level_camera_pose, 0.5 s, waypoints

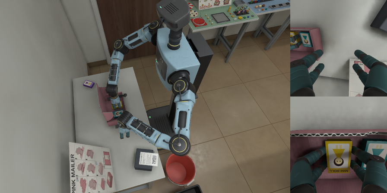R -234 1196 661, 0 100 0, 25 0 -97, 46, tips 19 -31 131, 19 32 131, -19 31 131, -19 -31 131. L -151 1046 399, -18 98 10, 25 15 -96, 69, tips 19 43 131, 19 -43 131, -19 -43 131, -19 42 131. Base. Camera 2016, -1 85 53, 100 1 0
R442799415500600500525500403046t500500500i500500500m500500500r500500500 L462761350482598510525515404069t500500500i500500500m500500500r500500500 B500500500

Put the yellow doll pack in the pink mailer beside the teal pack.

R442799415500600500525500403056t500494500i500506500m500506500r500494500
